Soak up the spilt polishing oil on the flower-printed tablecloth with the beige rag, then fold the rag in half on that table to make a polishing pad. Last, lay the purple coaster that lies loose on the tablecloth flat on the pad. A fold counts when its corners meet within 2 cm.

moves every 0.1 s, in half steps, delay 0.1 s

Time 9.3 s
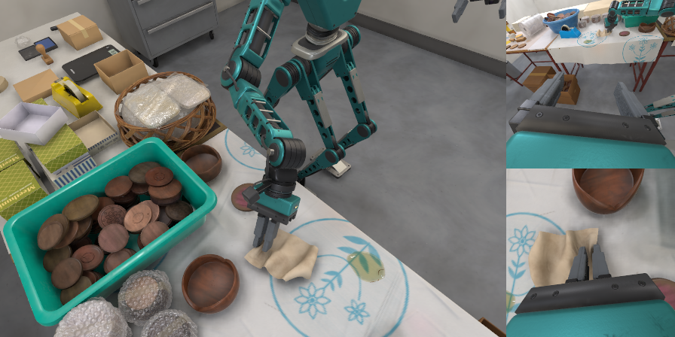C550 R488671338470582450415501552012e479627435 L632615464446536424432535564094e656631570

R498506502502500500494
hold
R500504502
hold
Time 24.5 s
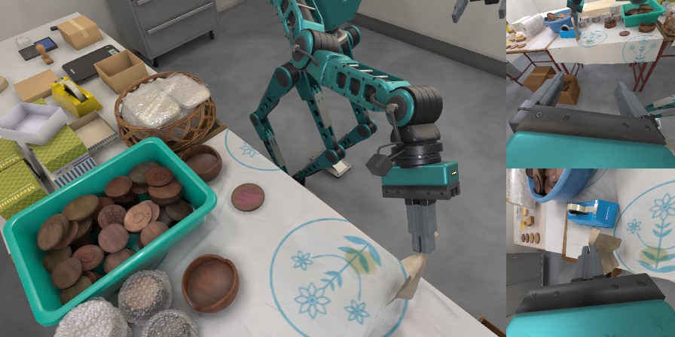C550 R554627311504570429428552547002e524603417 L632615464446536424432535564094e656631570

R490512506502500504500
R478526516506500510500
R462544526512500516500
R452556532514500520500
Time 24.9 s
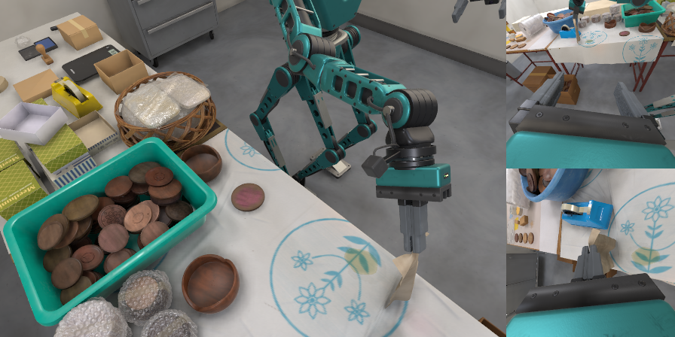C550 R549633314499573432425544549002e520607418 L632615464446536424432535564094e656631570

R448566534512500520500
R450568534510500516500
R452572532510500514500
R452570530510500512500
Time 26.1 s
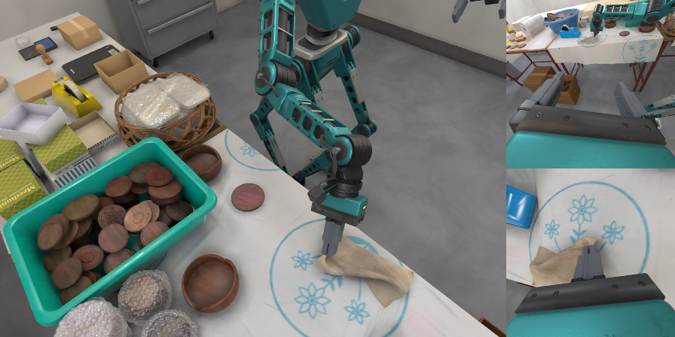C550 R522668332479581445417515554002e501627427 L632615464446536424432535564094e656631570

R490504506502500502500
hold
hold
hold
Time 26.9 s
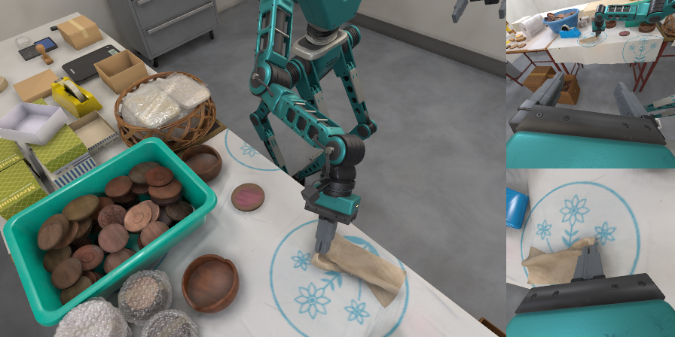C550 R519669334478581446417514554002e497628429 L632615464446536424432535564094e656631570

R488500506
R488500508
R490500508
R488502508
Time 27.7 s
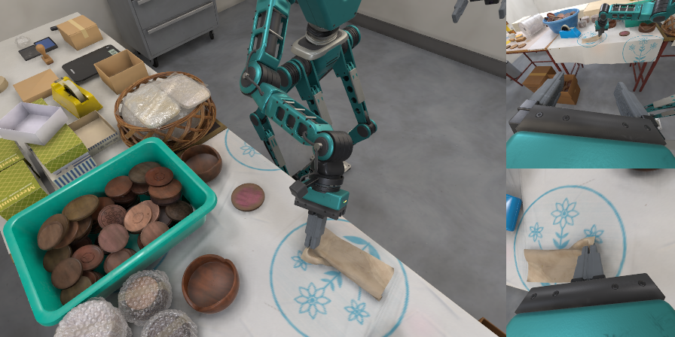C550 R514669337478581446417514554002e491629431 L632615464446536424432535564094e656631570

R490500508
R490500506
R488500506
R488500508
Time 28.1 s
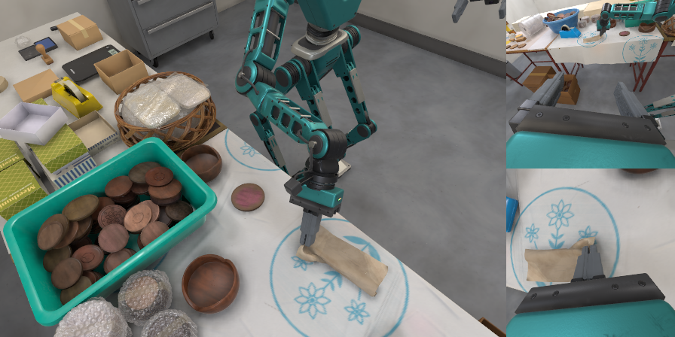C550 R512669338478581446417514554002e488629432 L632615464446536424432535564094e656631570

R490500508
R488500508
R488500506
R488500506
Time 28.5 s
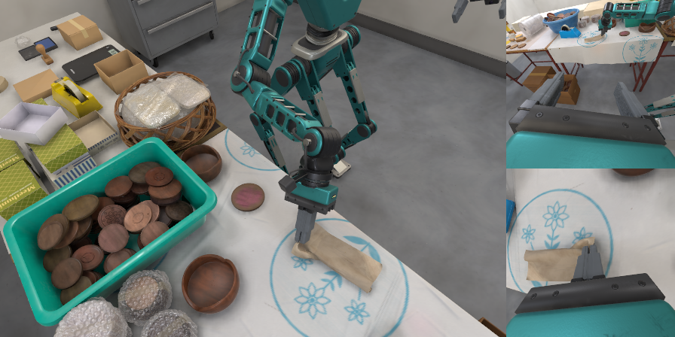C550 R509669340478581446417514554002e485629434 L632615464446536424432535564094e656631570

R490500508
R490498508
R488492508
R488482506
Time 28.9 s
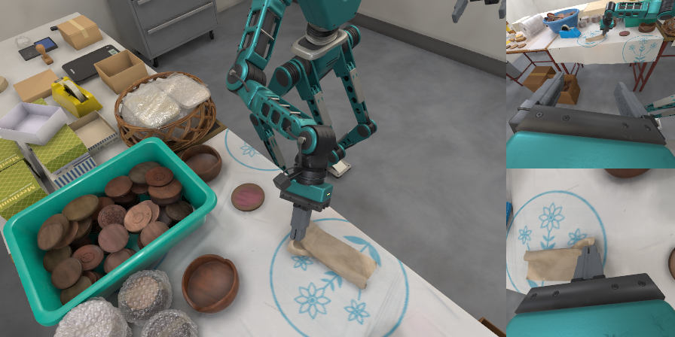C550 R507668342478581446417514554002e482629435 L632615464446536424432535564094e656631570

R490474506
R492468506
R492470504
R494478504
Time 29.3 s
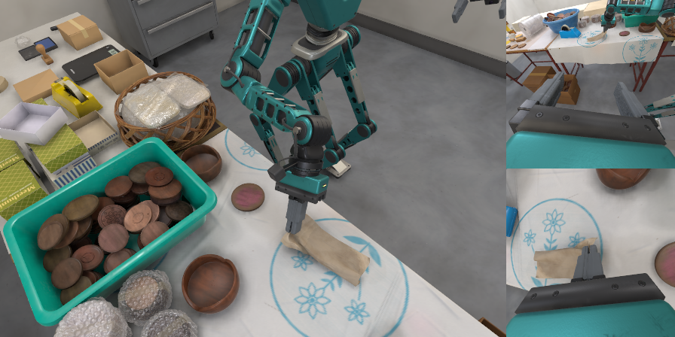C550 R505662343478581446417514554002e479627435 L632615464446536424432535564094e656631570

R496484504
R496482504
R494482502
R494484502
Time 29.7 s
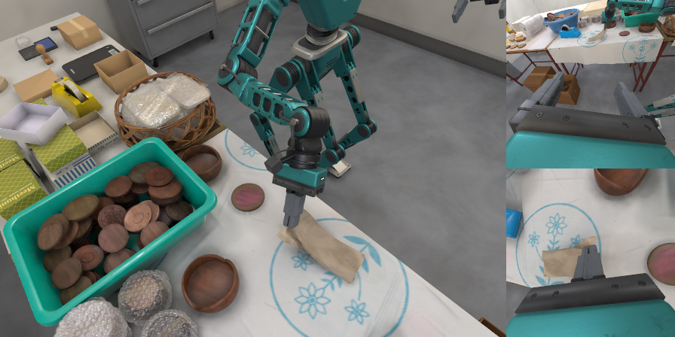C550 R504658344478581446417514554002e477625435 L632615464446536424432535564094e656631570

R496484502
R496484504
R496482502
R496482502
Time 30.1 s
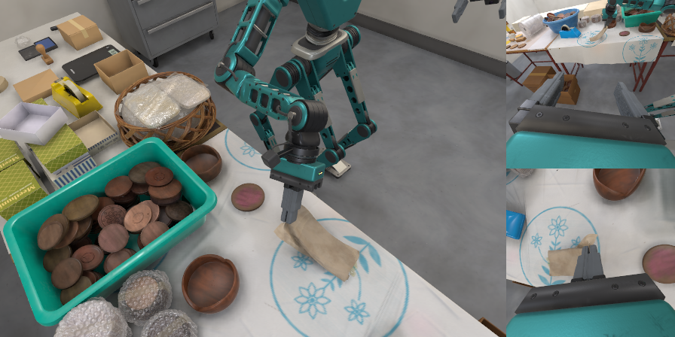C550 R503654344478581446417514554002e476624435 L632615464446536424432535564094e656631570

R498480502
R500474500498500498500
R506454494496500494500e502494494
R514434490494500490500e508490488
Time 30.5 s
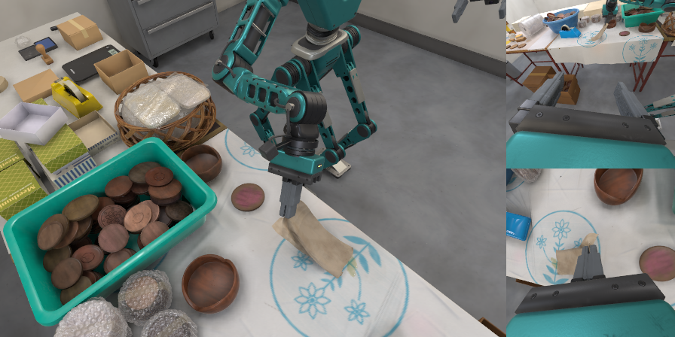C550 R503647344480581445417517554002e475622434 L632616464446536424432535564094e656631570

R522422488492500488500e512484484
R524418484490500488500
R534432474490500486500
R546452462492498486500
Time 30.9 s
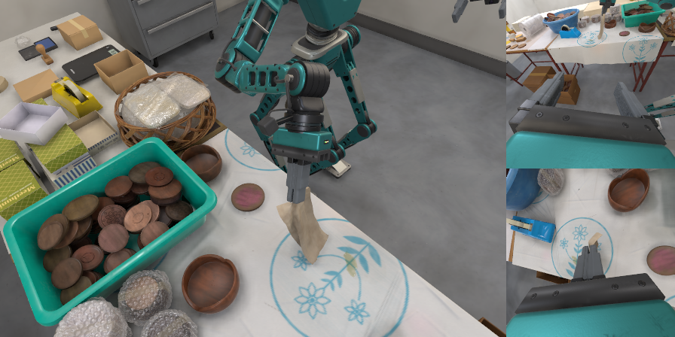C550 R509630340488579439420528552002e479618429 L632615464446536424432535564094e656631570

R562476448492498486500
R574492437490496484500
R578500433488496484500
R578502433488496484500
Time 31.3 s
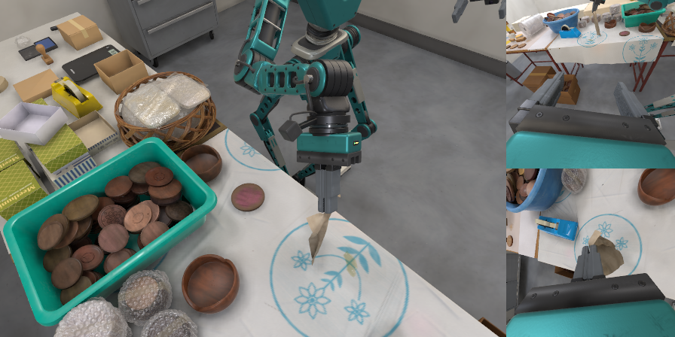C550 R524627327498575434422540549002e494616423 L632615464446536424432535564094e656631570

R578502433490496486500
R578502433490496486500
R578502433490496484500
R574502435490496484500
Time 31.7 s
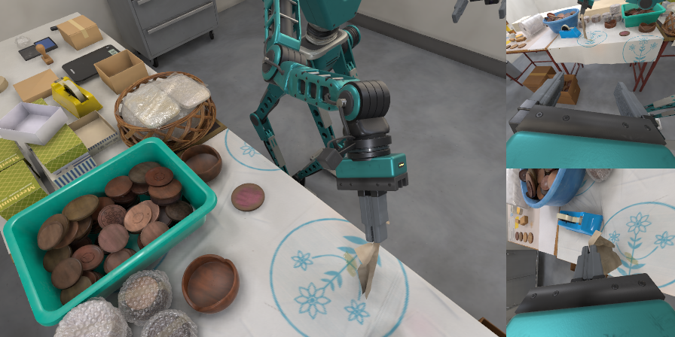C550 R541627313509571430426552543002e511608418 L632615464446536424432535564094e656631570

R560500450490498488500
R540500468492498494500
R518502484496498496500
hold
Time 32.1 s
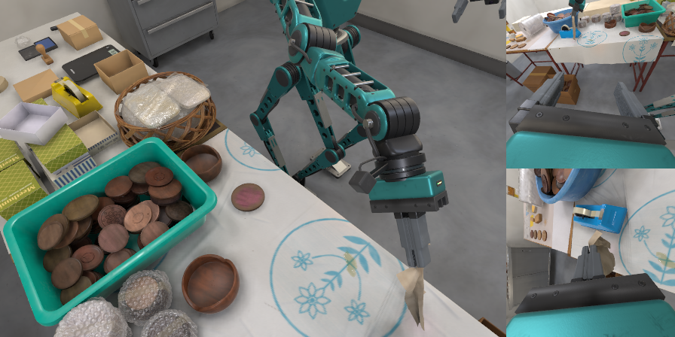C550 R550627305514566426429559539002e523598416 L632615464446536424432535564094e656631570

hold
hold
R500502500
hold
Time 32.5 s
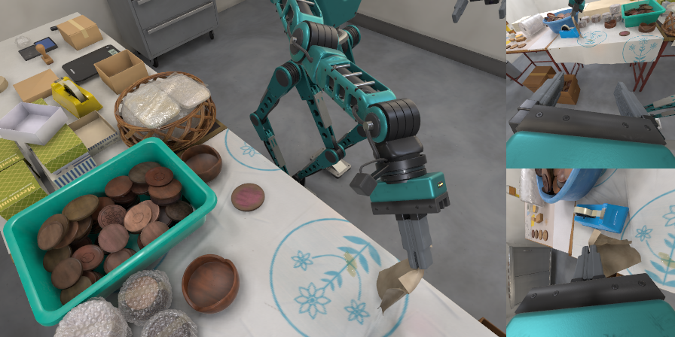C550 R550628305514566426429559539002e523598416 L632615464446536424432535564094e656631570

R502500500
hold
hold
hold
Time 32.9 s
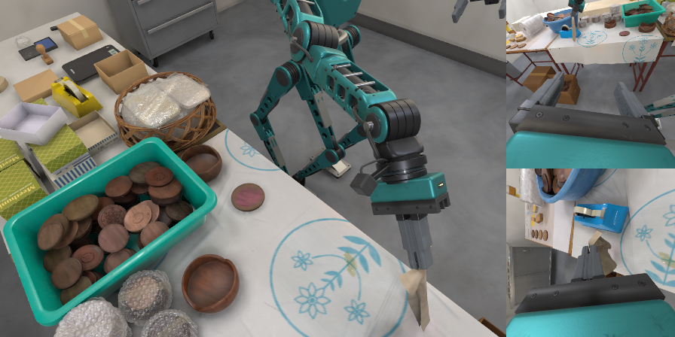C550 R551628305514566426429559539002e523597416 L632615464446536424432535564094e656631570

hold
hold
hold
hold
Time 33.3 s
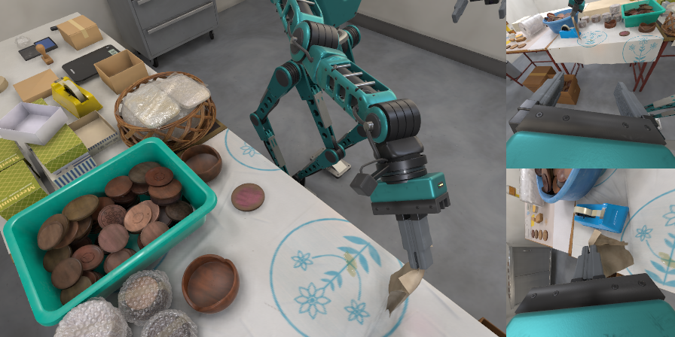C550 R551628305514566426429559539002e523597416 L632615464446536424432535564094e656631570

hold
hold
hold
hold
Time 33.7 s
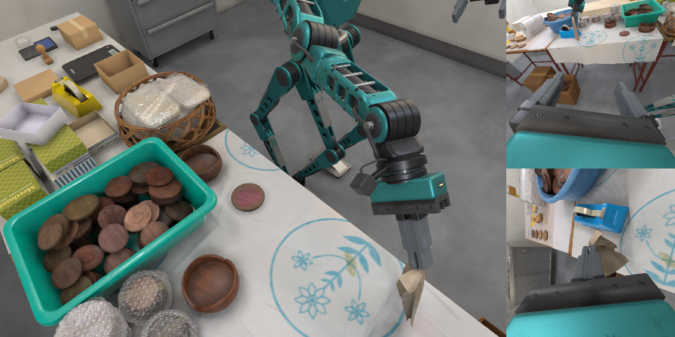C550 R551628305514566426429559539002e523597416 L632615464446536424432535564094e656631570

hold
hold
hold
hold
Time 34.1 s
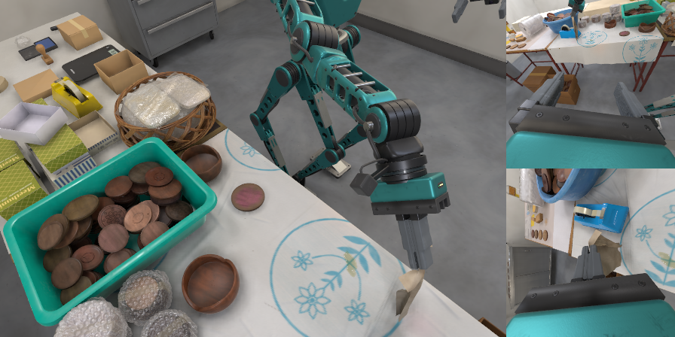C550 R551628305514566426429559539002e523597416 L632615464446536424432535564094e656631570

hold
hold
hold
hold
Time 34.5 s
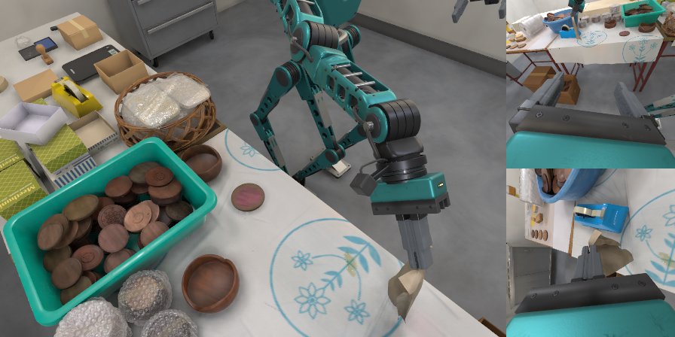C550 R551628305514566426429559539002e523597416 L632615464446536424432535564094e656631570

hold
hold
hold
hold
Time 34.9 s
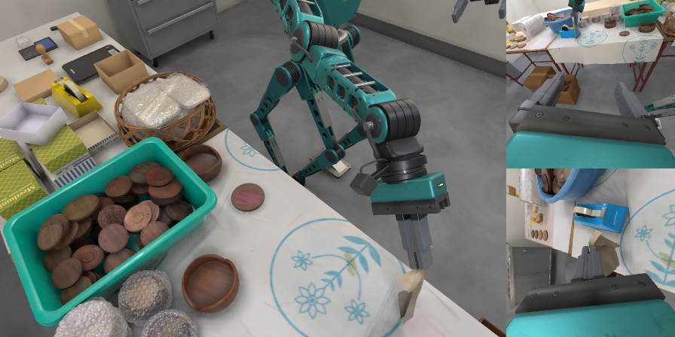C550 R551628305514566426429559539002e523597416 L632615464446536424432535564094e656631570

hold
hold
hold
hold
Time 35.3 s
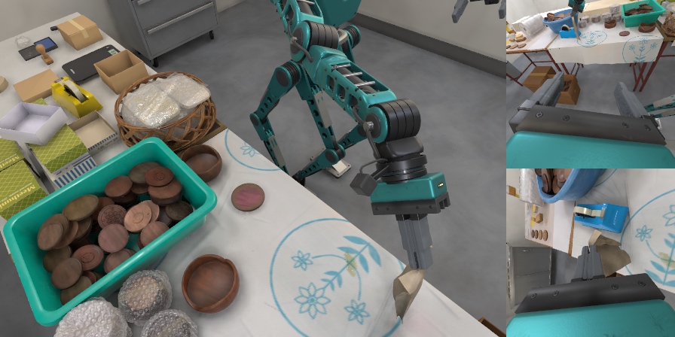C550 R551628305514566426429559539002e523597416 L632615464446536424432535564094e656631570

hold
hold
hold
hold
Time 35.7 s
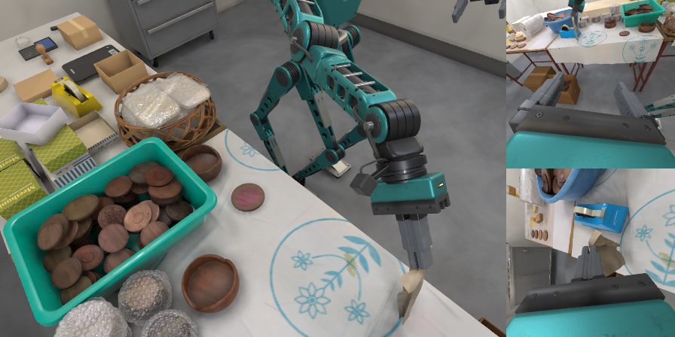C550 R551628305514566426429559539002e523597416 L632615464446536424432535564094e656631570

hold
hold
hold
hold
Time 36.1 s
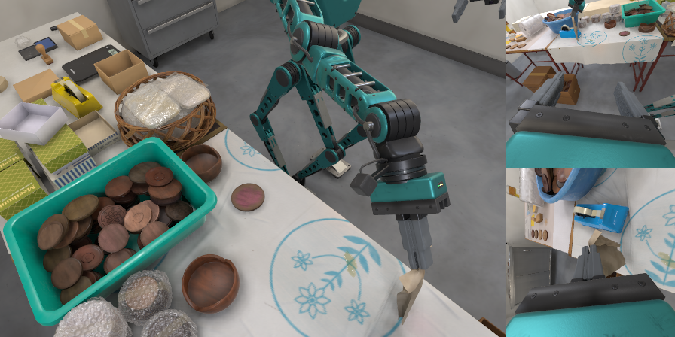C550 R551628305514566426429559539002e523597416 L632615464446536424432535564094e656631570

hold
hold
hold
hold
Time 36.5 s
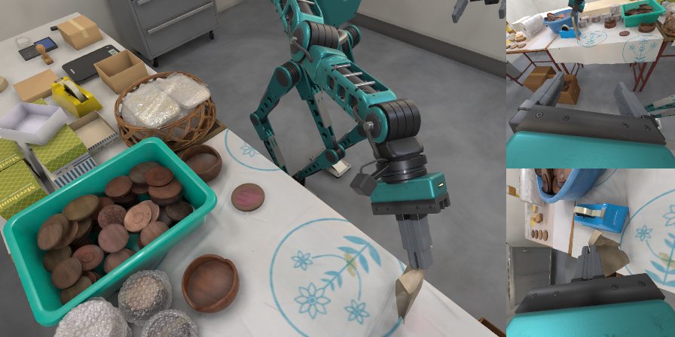C550 R551628305514566426429559539002e523597416 L632615464446536424432535564094e656631570

hold
hold
hold
hold
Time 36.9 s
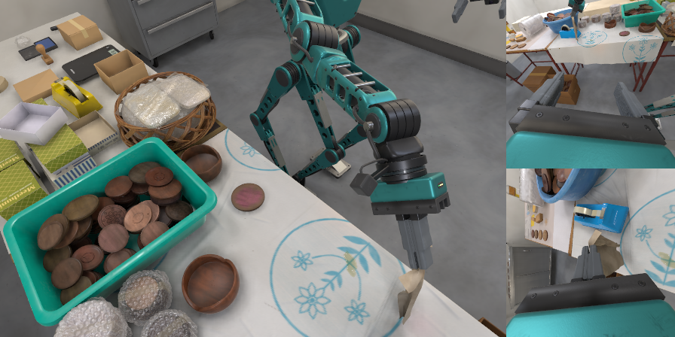C550 R551628305514566426429559539002e523597416 L632615464446536424432535564094e656631570

hold
hold
hold
hold
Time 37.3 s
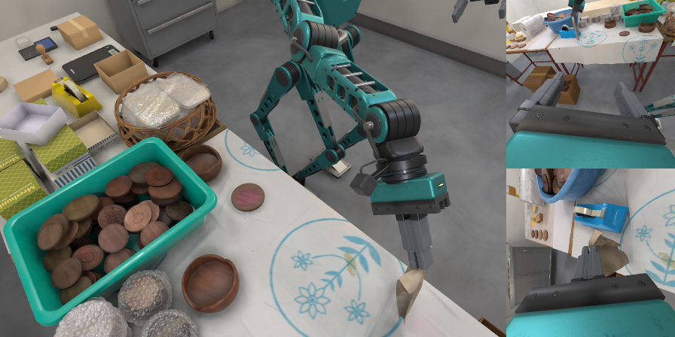C550 R551628305514566426429559539002e523597416 L632615464446536424432535564094e656631570

hold
hold
hold
hold
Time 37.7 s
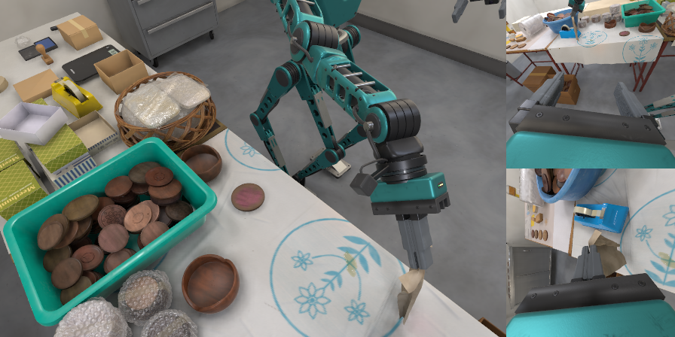C550 R551628305514566426429559539002e523597416 L632615464446536424432535564094e656631570

hold
hold
hold
hold
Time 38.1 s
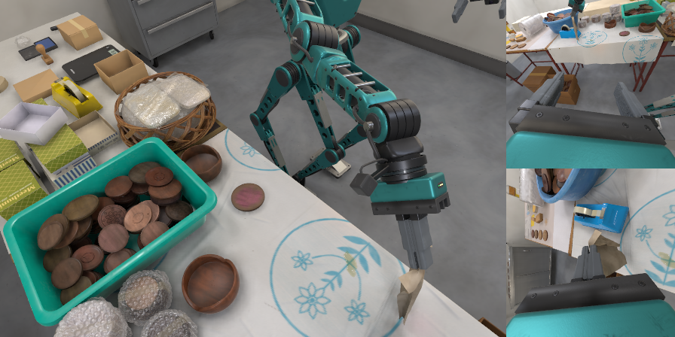C550 R551628305514566426429559539002e523597416 L632615464446536424432535564094e656631570

hold
hold
hold
hold
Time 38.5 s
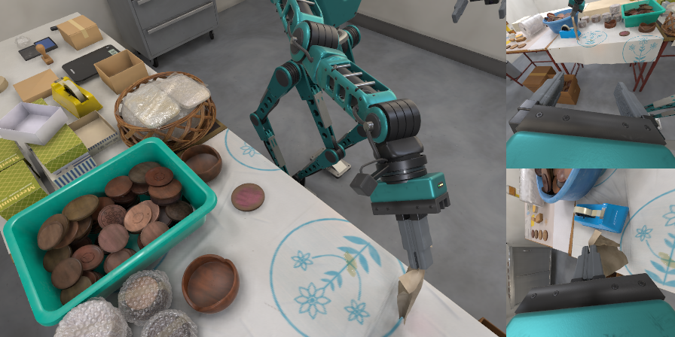C550 R551628305514566426429559539002e523597416 L632615464446536424432535564094e656631570

hold
hold
hold
hold
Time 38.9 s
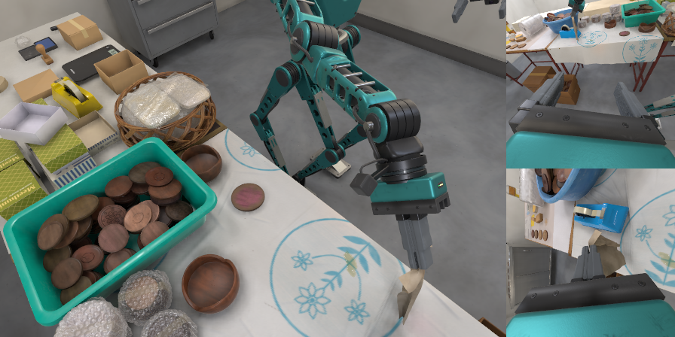C550 R551628305514566426429559539002e523597416 L632615464446536424432535564094e656631570

hold
hold
hold
hold
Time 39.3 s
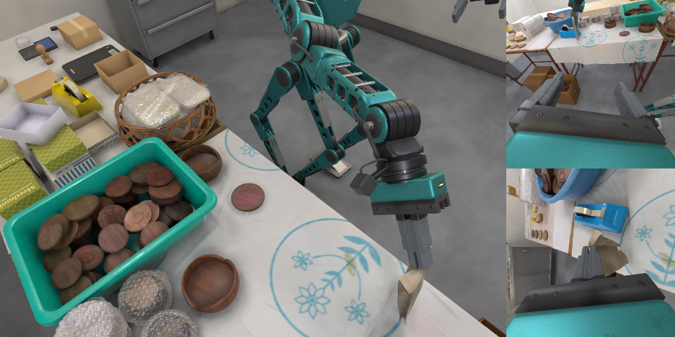C550 R551628305514566426429559539002e523597416 L632615464446536424432535564094e656631570

hold
hold
hold
R496506510502504502500
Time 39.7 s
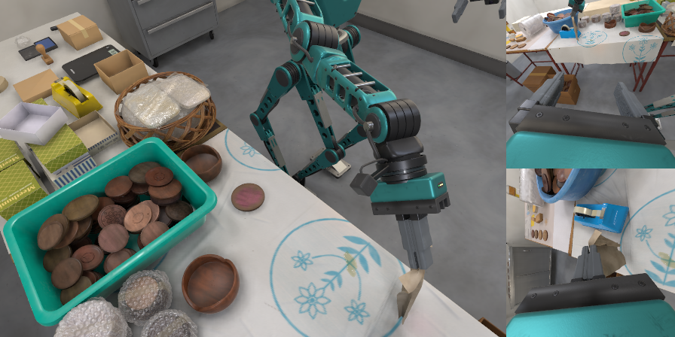C550 R551628305514566426429559539002e523597416 L632615464446536424432535564094e656631570

R492514522504506506500
R480532530506506512500
R466550536510506518500
R456564536512504520500
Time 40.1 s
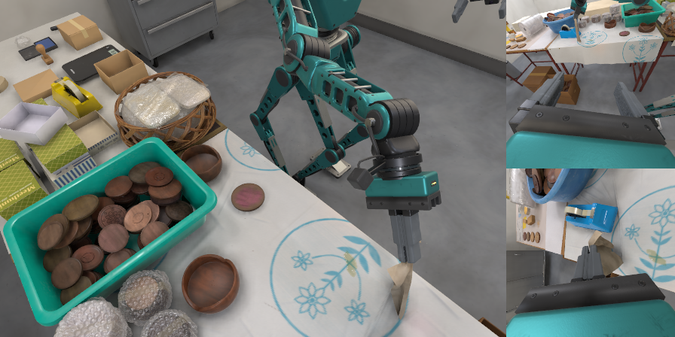C550 R546634311505571429426550545002e517608418 L632615464446536424432535564094e656631570

R452570532512502518500
R450572530512500516500
R452572530512500516500
R452572532510500516500
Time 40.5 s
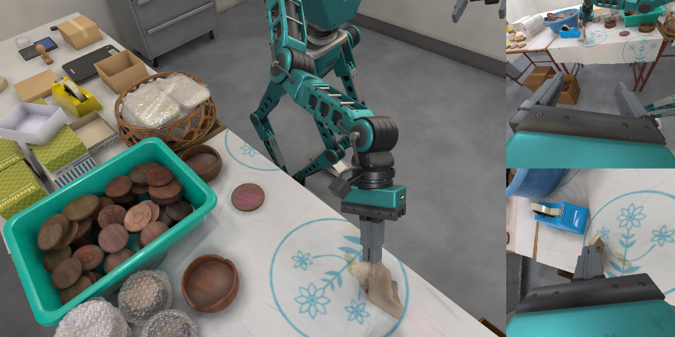C550 R535650318494576436421536550002e510616421 L632615464446536424432535564094e656631570

R452570532510500516500
R454560528510500514500
R462550524508500512500
R468538520506500510500
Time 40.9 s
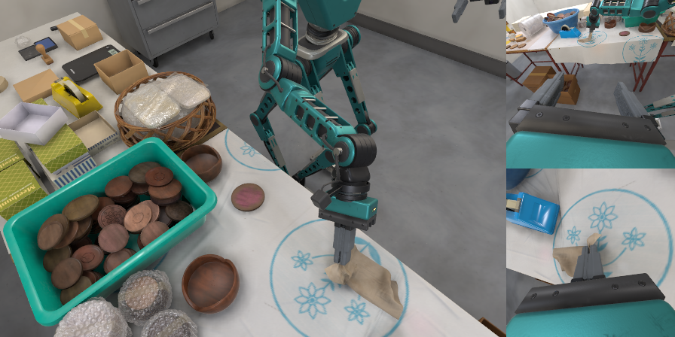C550 R526664324486580441418524552002e503622424 L632615464446536424432535564094e656631570

R474528516506500508500
R480520514504500506500
R484514512502500506500e494514508
R488506506
